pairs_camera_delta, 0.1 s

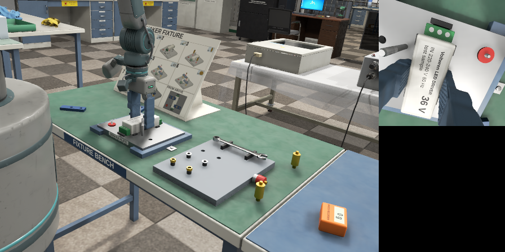R -163 -15 1069, -7 92 39, -74 -31 59, 44. Base. Camera 450, 7 -92 -39

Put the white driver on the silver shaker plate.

position x=+0 y=+1 z=+0 rotation rx=-0.1 ry=-0.3 rz=+0.6 grip=+10 | base forward=+0 left=+0 turn_left=+0.0
